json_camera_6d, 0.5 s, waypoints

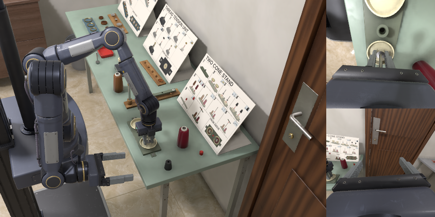R -121 185 1187, 95 -7 29, 29 46 -84, 110. L -68 151 1715, -3 74 67, 93 -22 29, 23. Base. Camera 1302, 4 -74 -67
{"right": {"position": [-0.121, 0.185, 1.187], "rotation": [0.075, -0.887, -0.456, 0.291, 0.457, -0.841], "gripper": 0.110}, "left": {"position": [-0.068, 0.151, 1.715], "rotation": [-0.364, -0.636, 0.681, 0.931, -0.221, 0.291], "gripper": 0.023}, "base": [0.000, 0.000, 0.000]}

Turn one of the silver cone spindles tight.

{"right": {"position": [-0.121, 0.184, 1.188], "rotation": [0.074, -0.887, -0.455, 0.290, 0.456, -0.842], "gripper": 0.110}, "left": {"position": [-0.068, 0.151, 1.716], "rotation": [0.625, -0.508, 0.593, 0.780, 0.443, -0.442], "gripper": 0.010}, "base": [0.000, 0.000, 0.000]}
